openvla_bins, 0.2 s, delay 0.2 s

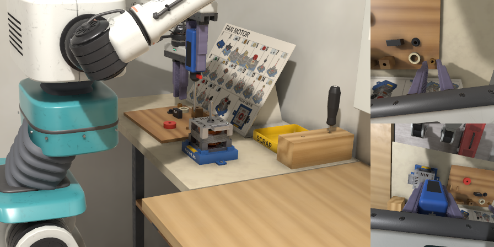R 27 -153 1523, -2 95 31, -44 -29 85, 42. L -17 -96 1948, -2 95 32, -57 -27 77, 23. Base. Camera 575, 2 -95 -31

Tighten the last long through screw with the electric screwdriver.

137 127 132 128 129 128 55 128 128 128 128 128 128 46 128 128 128
